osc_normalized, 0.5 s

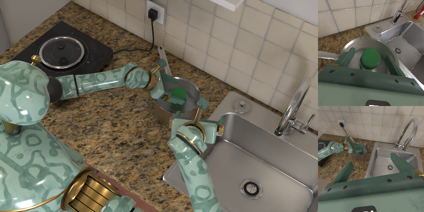R 396 -317 407, 79 23 -57, 37 -92 13, 110. L 659 -103 108, 58 -59 -56, -71 -71 1, 90. Camera -279 -588 1391, 52 31 -80, 57 -82 5

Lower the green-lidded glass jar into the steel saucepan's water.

[0.000, 0.000, 0.000, 0.000, 0.000, 0.000, -1.00, -0.014, 0.012, 0.060, 0.000, 0.000, 0.000, -0.63]
